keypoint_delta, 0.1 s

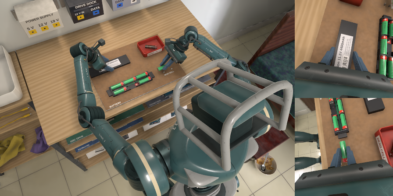R 135 895 649, -50 82 -27, -47 0 88, 17. L -149 924 666, 50 82 27, 47 0 -88, 56. Base. Camera 1751, 5 89 46, 100 -6 0

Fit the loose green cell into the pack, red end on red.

R459493474496500507504500491 L500500500494500510505500490 B500500500
